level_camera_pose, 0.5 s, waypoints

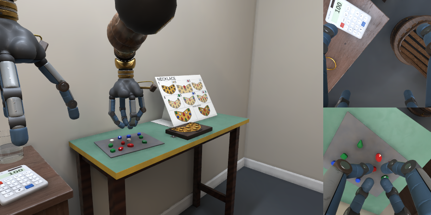R -134 222 792, 1 100 0, -88 1 -48, 28, tips 0 -24 179, 24 0 178, 0 23 178, -23 0 178. L -282 100 379, 0 100 0, 78 0 63, 195, tips 0 110 179, 110 0 179, 0 -110 179, -110 0 179. Camera 323, 0 20 98, 100 0 0
R467556448501600500412501452028t500500500i500500500m500500500r500500500 L430525345500600500578500563195t500500500i500500500m500500500r500500500

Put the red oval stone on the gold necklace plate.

R461563447500600501418500443029t500500501i501500501m500501500r499500500
